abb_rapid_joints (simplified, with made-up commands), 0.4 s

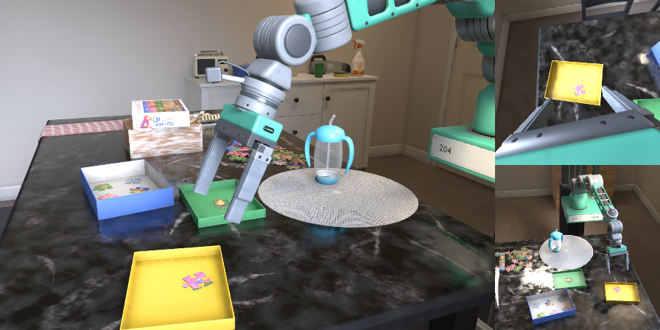R joints -8 55 -3 61 0 41 0, 797 101 139, 43 6 -90, 14 -99 0, 110. Torso joints 490. Camera 961 670 389, -34 -89 -31, -94 35 1
MoveAbsJ [-7.9,55.0,-2.8,61.0,0.2,41.0,-0.4], v10, fine, tool0;
g_MoveTo 109.7;
Set_torso [489.9];

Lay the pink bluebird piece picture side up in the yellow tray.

Stop;
